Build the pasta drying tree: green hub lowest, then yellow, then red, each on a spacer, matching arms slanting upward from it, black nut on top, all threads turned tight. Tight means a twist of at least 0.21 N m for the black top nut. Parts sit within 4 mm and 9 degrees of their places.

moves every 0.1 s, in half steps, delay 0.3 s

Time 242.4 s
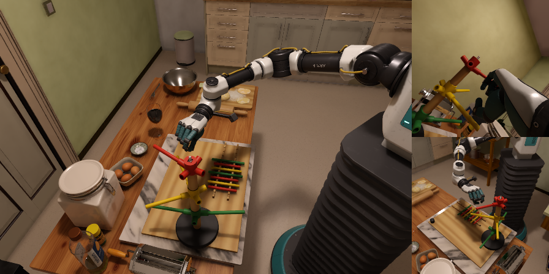C543 R483661400463567436481427434011t517528606i518565608m507543574r490541562l478539556e570626482

R545580561516490488500l500500502
R544578563516492488500r500499501
R545578561518492490500r500499501
R545576561516492491500
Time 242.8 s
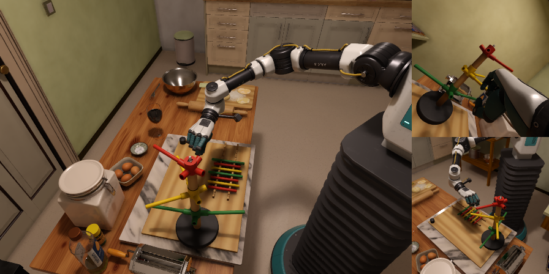C543 R492680413473578443480438424011t517528606i518565608m507543574r490541565l478539559e573624486

R548576564516492491500
R548574564516494491500
R546572566516494491500
R548572567513496491500
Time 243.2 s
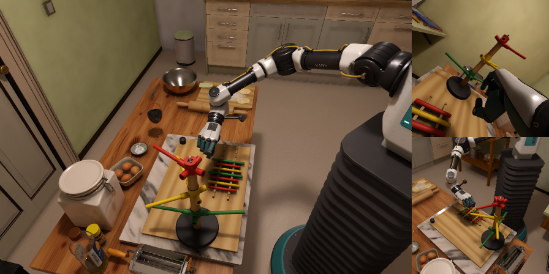C543 R501697426481585451480448417011t517528606i518565608m507543574r490540566l478539560e576625487

R548572564515496493500
R547568560513496494500
R540560552513496494500
R530546540509498495500
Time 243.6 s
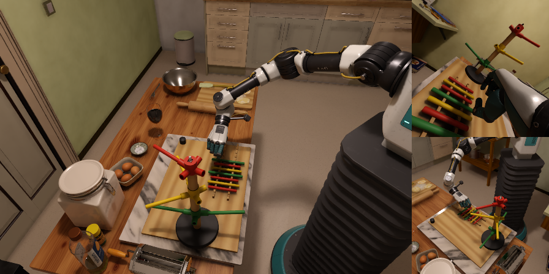C543 R511713441488591459481458412011t517528606i518565608m507543574r490540566l478539560e579630488

R519530525506498498500
R510512512
R505502503
R502498499502500499500
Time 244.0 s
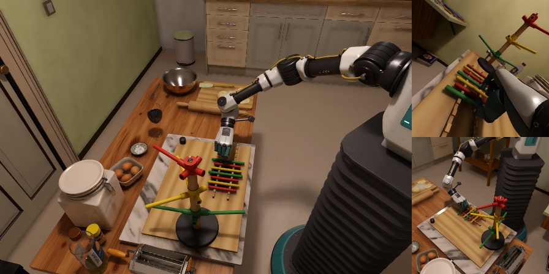C543 R518725451493594465481465408011t517528606i518565608m507543574r490540566l478539560e583636486

hold
hold
hold
hold
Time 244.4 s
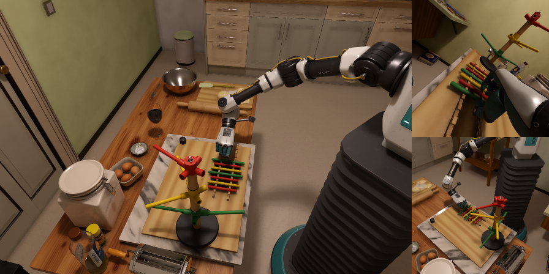C543 R519727452493594466481466408011t517528606i518566608m507543574r490540566l478539560e583638485

hold
hold
R502494496
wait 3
R500512494t500501500i500498499
R499528493500502500500t501505499i501495498m500500498r500500499l501500498
R502530493t500502499i500498499m499500500r501500500l501500500
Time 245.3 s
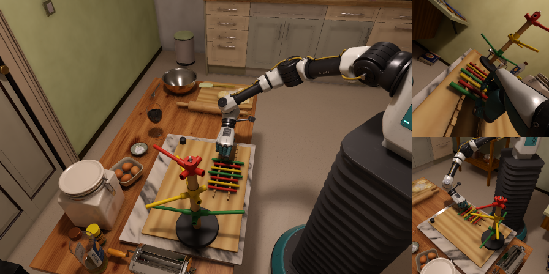C543 R519727452493594467481466408011t517528606i518566608m507543574r490540566l478539560e583637486

R502520496t501506498i501495498m500500498r500500498l500501498
R503510497t500499500i500499500m500500501r500500501l500500501
Rt500503499i500496499m500500499r500500498l500500499
Rt499497502i499503502m500500502r500500501l500500501
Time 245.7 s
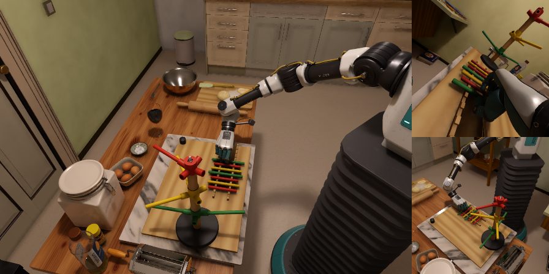C543 R519731452493594466481466408006t518531605i518562606m506543573r490540565l479539559e583643482

Rr500500501
hold
R500496497t500504500i500496500
hold
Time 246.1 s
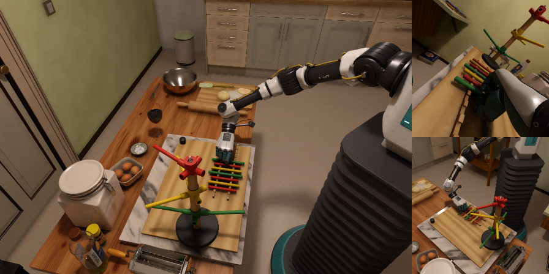C543 R519733451493594466481466408003t518533605i518560606m506543573r490540564l479539558e583644481

Ri501495500
Rt500503500i500495500
Rt500498500i500499500
Rt501501498i501498498m500501499r500500499l501500499
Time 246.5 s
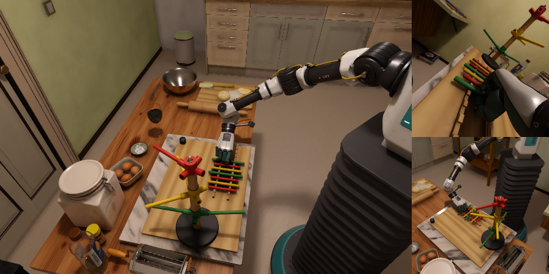C543 R519733452493594467481466408002t517534606i518560608m506543574r490540566l478539559e583644481

Rt501504497i501495497m500500497r500500497l501500497
Rt501506497i501495497
R502492499i501494498m500500497r500500497
R502484499t500506498m500500497r500500497l500500498
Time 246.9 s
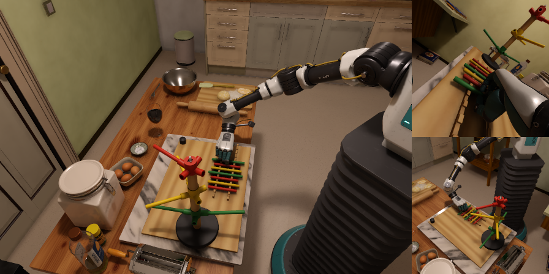C543 R519733451493594467481466408001t518534606i519558607m506543574r490540565l479539559e583644481

R502478499m500500497l501500498
R503478497t501507498i501494497m500500497r500500497l501501498
R502482496t501507497i501493496m500500497r500500497l500501498
hold
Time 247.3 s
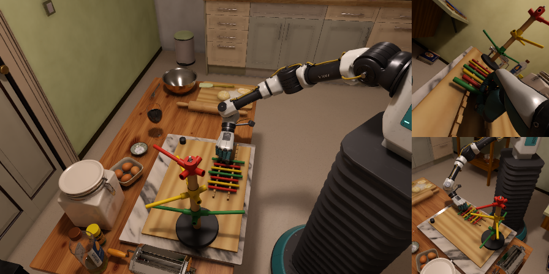C543 R519732452493594467481466408000t518535606i519557608m506543570r490540561l479539555e583643481

Rm500500497r500501498l500500498
hold
hold
R502480499t501506497m500501498r499501499l500501499
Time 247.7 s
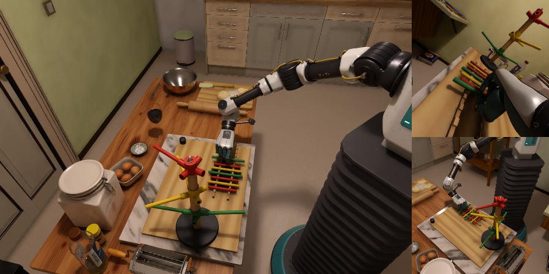C543 R519729452493594467481466408000t518536606i519557608m507543566r491540558l479540553e583640484

R499464496502500496500
R488460486507504486500t501505498i501494497m500501499r499501499
R476470476513508478500r500501499l500501499
R463478466517510474500t500505498
R452484460520514474500
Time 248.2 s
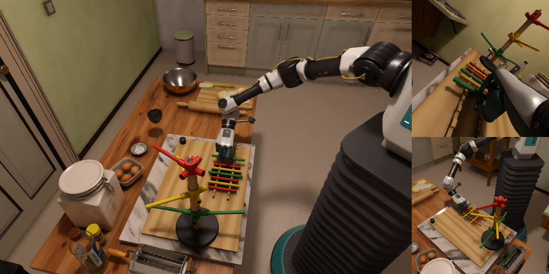C543 R519726451494594467480466408000t518535606i519557608m507544563r490541557l479541551e583637486

R445490452523518478500r500501499
R444492448525522481500
R447490448528526484500
R450488448529532488500
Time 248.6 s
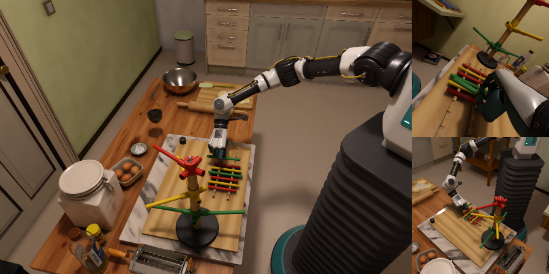C543 R512722446509597477469481407000t518535606i519557608m507545563r490542556l478542551e580638483

R455484449529536494500
R462482451527540498500
R469478452527542503500
R475474456525544507500
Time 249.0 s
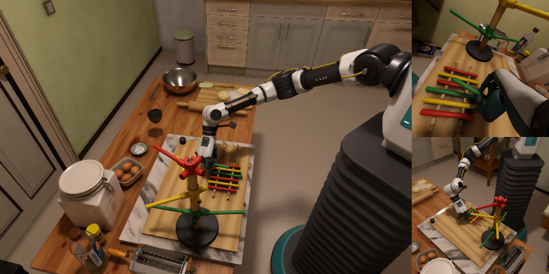C543 R501721436519598493452503412000t518535606i519557608m507545563r490543555l478542550e576647473

R482472458522546510500
R486470456519550513500
R492468457519552516500
R493466456516554518500
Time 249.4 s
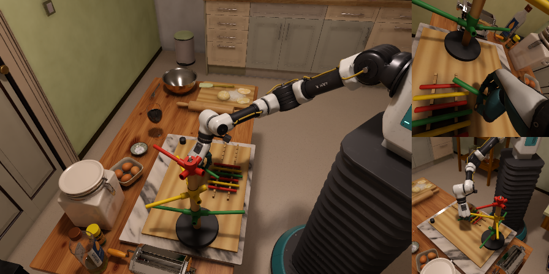C543 R494717427518598505429517432000t517535606i519557608m507545563r490543555l478542550e577655465

R496466456513554518500
R499468453511554519500
R502474453509552519500
R503482455507546518500
